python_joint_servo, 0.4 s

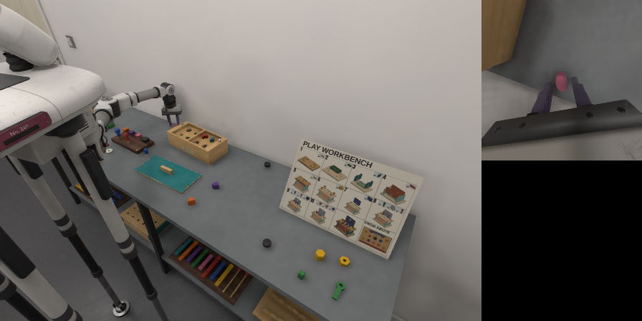R joints -37 87 95 55 89 84 138, 899 106 857, 0 0 -100, -40 92 0, 37. Torso joints 655. Base. Camera -287 -790 1651, 74 29 -61, 35 -94 -3
arm.servo_j([-0.642, 1.526, 1.662, 0.966, 1.555, 1.474, 2.407])
arm.gripper.move(0.037)
torso.move(0.655)
base.move(0.000, 0.000, 0.000)

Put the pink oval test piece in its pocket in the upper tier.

arm.servo_j([-0.642, 1.517, 1.668, 0.966, 1.562, 1.460, 2.405])
